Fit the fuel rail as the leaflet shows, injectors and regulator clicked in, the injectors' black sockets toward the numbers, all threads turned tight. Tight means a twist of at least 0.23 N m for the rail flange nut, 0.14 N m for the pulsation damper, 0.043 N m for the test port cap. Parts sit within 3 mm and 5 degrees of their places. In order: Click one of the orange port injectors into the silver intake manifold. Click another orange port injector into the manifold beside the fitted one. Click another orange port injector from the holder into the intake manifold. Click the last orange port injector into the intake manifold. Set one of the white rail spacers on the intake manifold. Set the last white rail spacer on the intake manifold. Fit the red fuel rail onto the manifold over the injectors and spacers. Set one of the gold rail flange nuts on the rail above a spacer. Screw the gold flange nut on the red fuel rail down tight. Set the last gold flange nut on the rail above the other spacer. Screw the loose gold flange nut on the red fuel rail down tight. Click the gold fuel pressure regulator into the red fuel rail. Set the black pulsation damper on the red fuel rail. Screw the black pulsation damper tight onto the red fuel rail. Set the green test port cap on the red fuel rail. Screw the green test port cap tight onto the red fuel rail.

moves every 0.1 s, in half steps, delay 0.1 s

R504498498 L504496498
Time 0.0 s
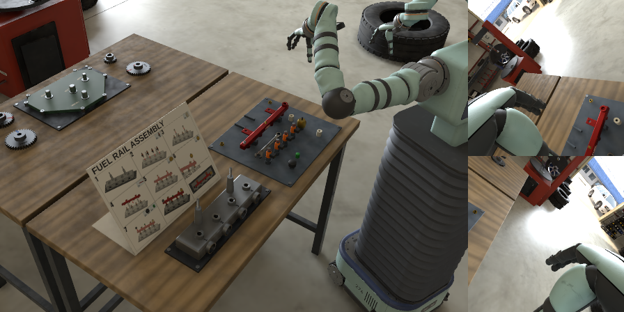C541 R642715661500600500446500584081t513490603i518589604m503590605e706654693 L561699615500600500554500416081t513510603i518411604m503411605e580690531

R504502498e500494496 L504502498
R503514501e500492489 L503516501e503508497
R503530501e499500487 L503530501e505518496
R503544501e496512486 L503542501e501536497
R503550501e493522490 L503548501e500548500
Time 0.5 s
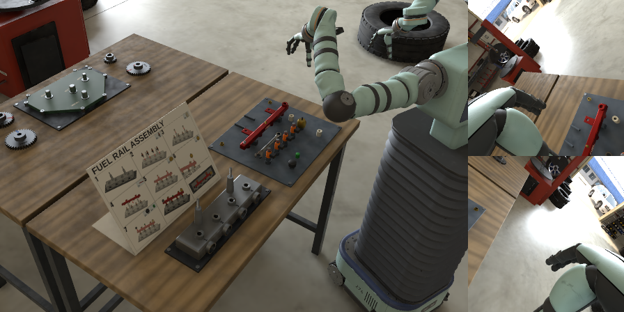C541 R643721661500600500446500584081t513490603i518589604m503590605e706653692 L561705615500600500554500416081t513510603i518411604m503411605e581692530

R502544499e493524494 L503544501e499548503
R502536499e494524496 L502536499e497544503
R502534499e494524496 L504534498e497542503
R504534498e495526498 L506534498e497544503
R506536498e495526498 L504536498e497544503
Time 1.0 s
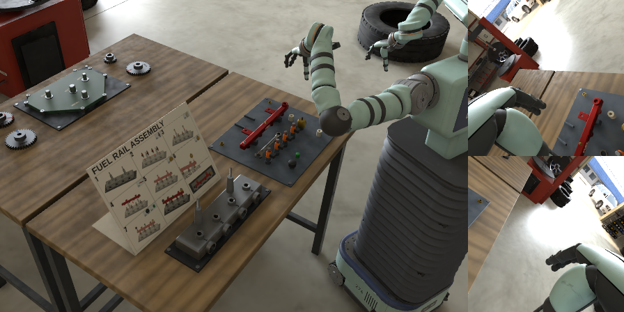C541 R642733661500600500446500584081t513490603i518589604m503590605e705660690 L561718616500600500554500416081t513510603i518411604m503411605e580705530

R504532498e496524495 L504534498e497542503
R504522498e499520494 L506522498e496540506
Re502506490 L505506496
hold
hold
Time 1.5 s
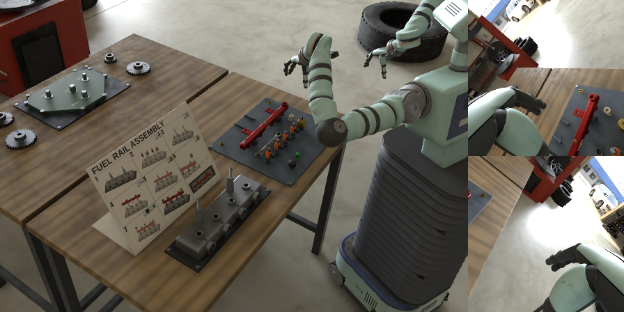C541 R642740661500600500446500584081t513490603i518589604m503590605e705665689 L561724615500600500554500416081t513510603i518411604m503411605e580716531

hold
R504500498
hold
B500503501
B499508504
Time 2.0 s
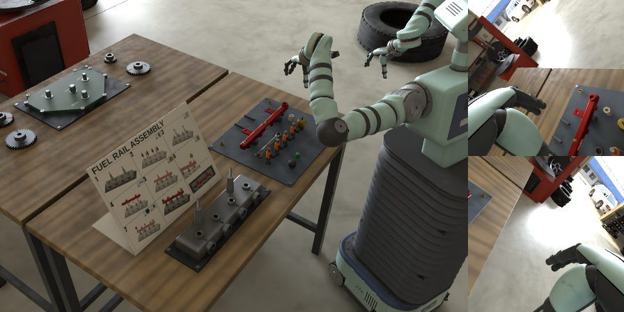C541 R643740661500600500446500584081t513490603i518589604m503590605e705665688 L561724615500600500554500416081t513510603i518411604m503411605e580716531

B498515507
B497522511
B497529514
B496536516
B495541519
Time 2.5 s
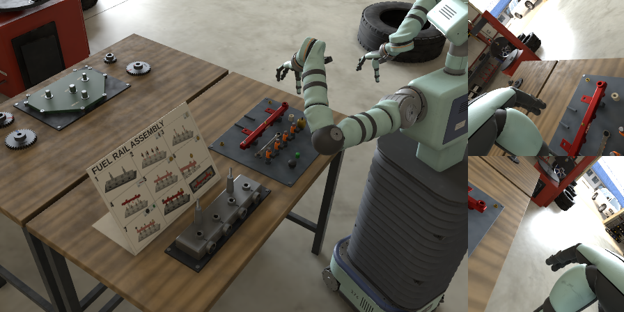C541 R632740651500600500443500582081t513490603i518589604m503590605e694665682 L552724602500600500557500418081t513510603i518411604m503411605e575716521

B494546522
B493552524
B493556526
B492559528
B491563530
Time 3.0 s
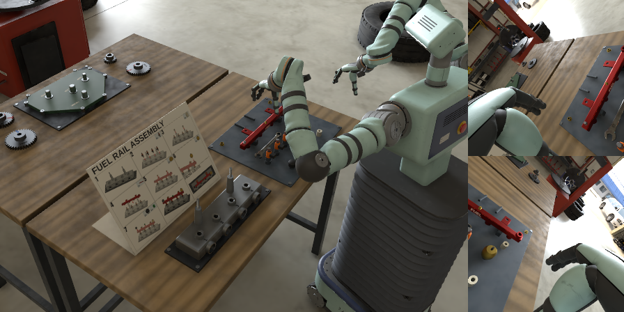C541 R605740626500600500436500576081t513490603i518589604m503590605e666665664 L531724570500600500564500423081t513510603i518411604m503411605e561716493

B491566531
B491568532
B491569533
B490570533
B490569533
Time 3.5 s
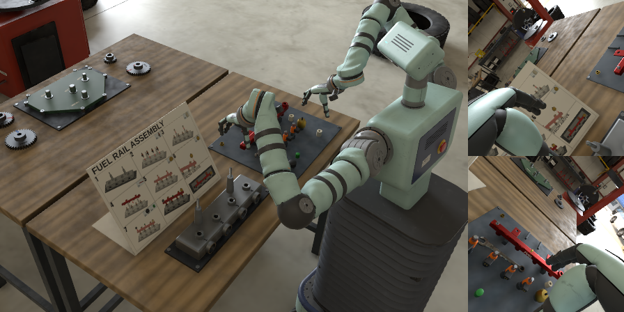C541 R574740589500600500427500568081t513490603i518589604m503590605e631665634 L507724524500600500573500432081t513510603i518411604m503411605e547716452

B491569533
B491567532
B491564530
B492562529
B492559528
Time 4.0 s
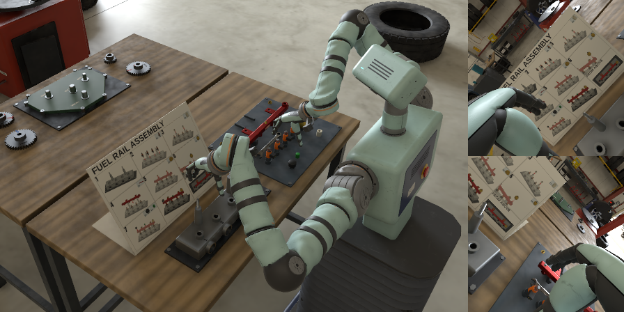C541 R548740548500600500419500559081t513490603i518589604m503590605e599665601 L489724476500600500581500441081t513510603i518411604m503411605e538716409

B493554526
B494550523
B494545521
B495539518
B496533515
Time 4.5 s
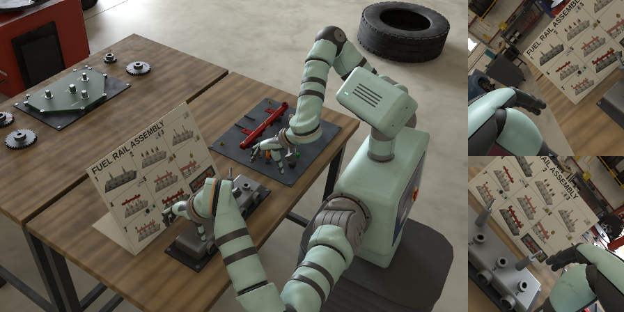C541 R532740516500600500414500551081t513490603i518589604m503590605e576665571 L480724439500600500586500449081t513510603i518411604m503411605e535716375

B497526513
B498520510
B498513506
B499506503
hold
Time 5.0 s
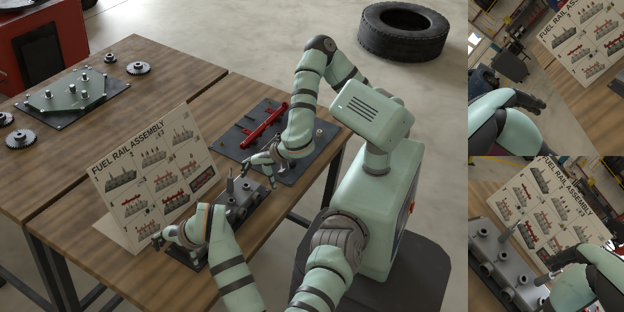C541 R526740502500600500412500547081t513490603i518589604m503590605e567665557 L477724423500600500588500452081t513510603i518411604m503411605e534715359

hold
hold
hold
hold
hold
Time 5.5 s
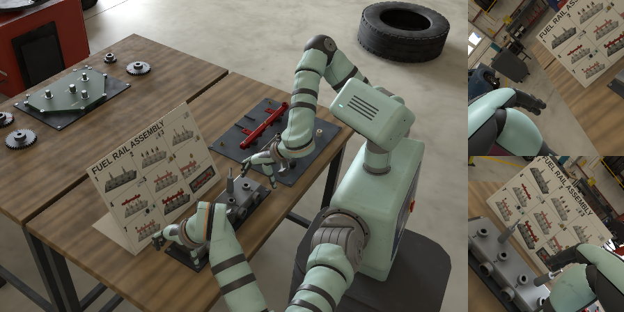C541 R526740503500600500412500547081t513490603i518589604m503590605e567665557 L477724423500600500588500452081t513510603i518411604m503411605e534716359

hold
hold
hold
R506500498496502500500
R511502491487506495500e499506507
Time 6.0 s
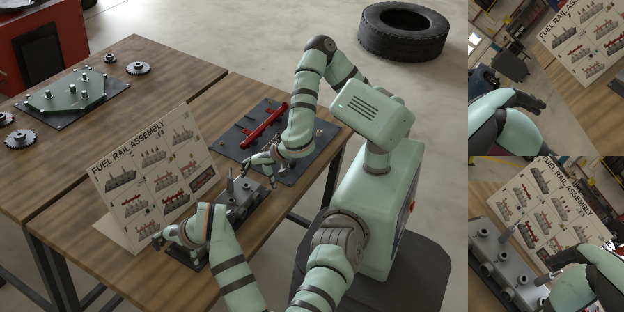C541 R526740502500600500412500548081t513490603i518589604m503590605e567665557 L477724423500600500588500452081t513510603i518411604m503411605e534716359

R518506486478510490500e499508513
R525508478468514486500e501510522
R533506470454522481500e500518530
R540502461443530475500e501524537
R545494452436538469500e502528545
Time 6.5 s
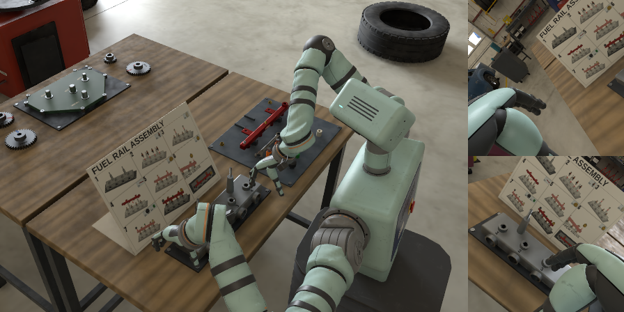C541 R533742495511594468422528556081t513490603i518589604m503590605e567667562 L477724423500600500588500452081t513510603i518411604m503411605e534716359

R546482445428546459500e504534549
R544464441420556452500e510534552
R539442444414566442500e515540559
R527422451409574431500e518546562
R511404465406580419500e523550564
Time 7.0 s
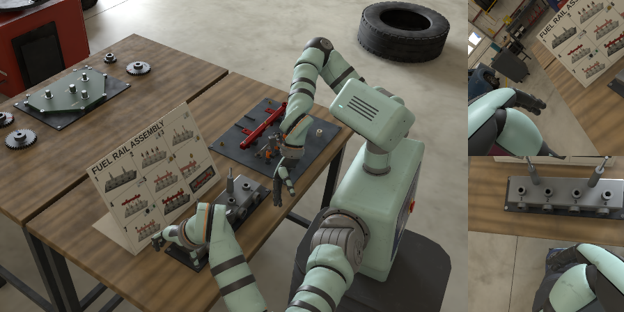C541 R543731477507540409478590538081t513490603i518589604m503590605e569676575 L477724423500600500588500452081t513510603i518411604m503411605e534716359

R491390484404582409500e529554566
R469386509402584399500e533556562
R448390540400584391500e538558558
R428402570396582386500
R417422599394580387500
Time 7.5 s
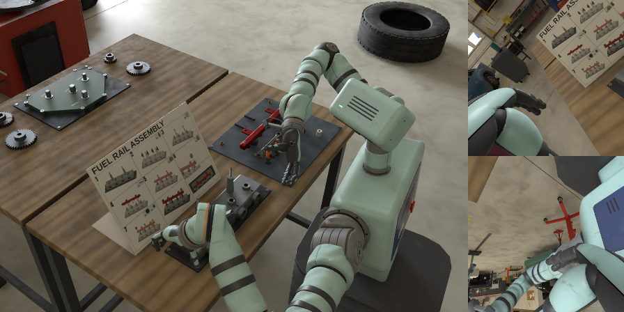C541 R533700480435482426554558439081t513490603i518589604m503590605e578688591 L477724423500600500588500452081t513510603i518411604m503411605e534716359

R413450625395580393500
R417480645398578400500e552546539
R427512658403578407500e552542534
R445540665411580415500e554534529
R469562664417582420500e551526522
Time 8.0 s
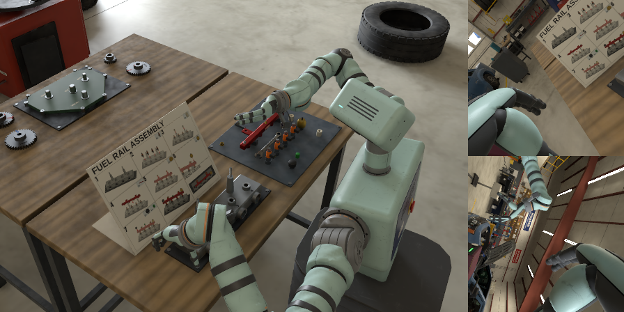C541 R509696520405530493489445417081t513490603i518589604m503590605e593699602 L477724423500600500588500452081t513510603i518411604m503411605e534716359

R497578654427580427500e552520519
R522588641436578432500e548518514
R543588623444574437500e547514512
R559584605454568444500e542508506
R569576588462562449500e539506505
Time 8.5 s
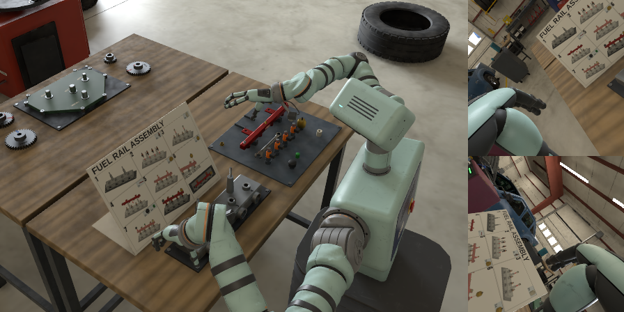C541 R513721558448584511415448494081t513490603i518589604m503590605e607705607 L477724423500600500588500452081t513510603i518411604m503411605e534716359

R572566571470556452500e532502504
R572554556477550458500e527498501
R568542542482542464500e522502501
R560530533487532471500e520502500
R550524524491524475500e513502501
